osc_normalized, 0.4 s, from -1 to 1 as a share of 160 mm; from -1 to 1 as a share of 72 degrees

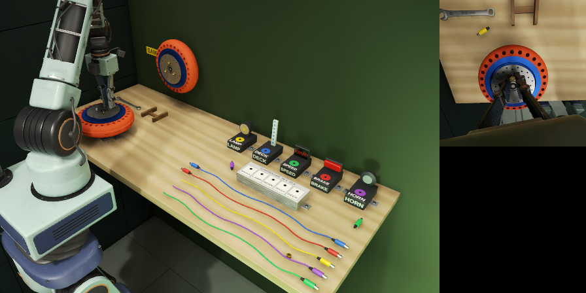R 419 358 998, 0 0 -100, 22 -98 0, 14. Base. Camera -281 -752 1621, 65 53 -55, 64 -77 1

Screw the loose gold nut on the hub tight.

[0.001, 0.001, 0.004, 0.001, 0.003, -0.001, 1.00, 0.000, 0.000, 0.000]
